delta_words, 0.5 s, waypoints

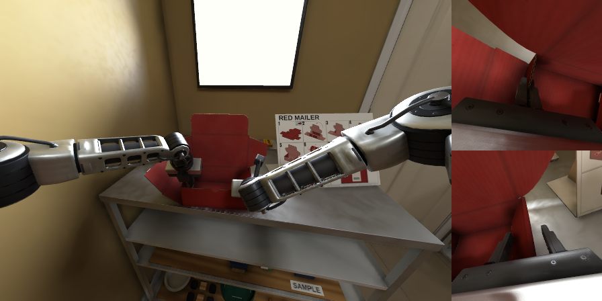R 80 344 434, 7 55 84, 100 0 -8, 59. L -135 354 475, 1 89 46, 100 0 -2, 2. Base. Camera 1255, 0 43 90, 100 0 0

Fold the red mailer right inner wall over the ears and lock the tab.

R right 5 down 10 near 3 tipnear 7 close 1 L left 1 down 5 tipaway 0 close 2 B500500500
